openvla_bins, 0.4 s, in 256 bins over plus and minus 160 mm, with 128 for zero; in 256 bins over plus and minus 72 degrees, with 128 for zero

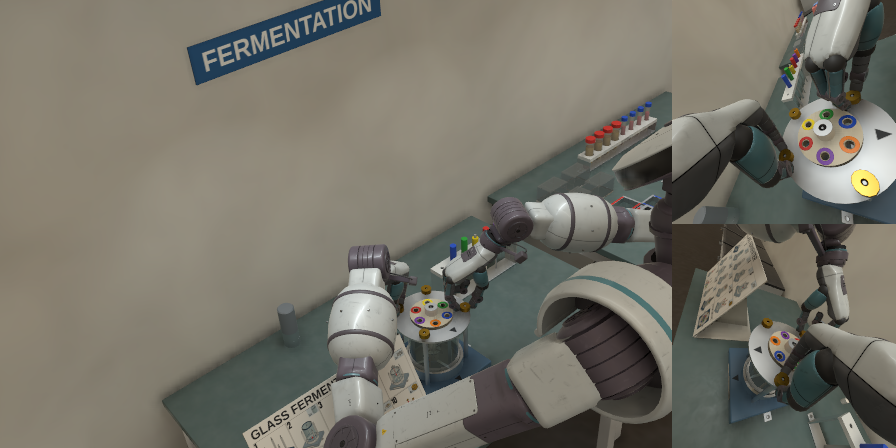R 322 199 1750, 12 83 55, -99 12 4, 6, tips 19 40 152, 23 79 154, 9 54 89. L 155 206 1773, 11 82 56, -32 56 -76, 6, tips 21 -40 152, 23 -79 154, 9 -54 87. Base. Camera 1378, -12 -82 -55

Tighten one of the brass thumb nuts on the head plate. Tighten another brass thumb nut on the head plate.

129 128 128 137 187 168 0 128 121 134 126 135 134 128 128 124 129 127 129 136 188 168 0 126 138 135 125 117 135 128 128 124 128 128 128
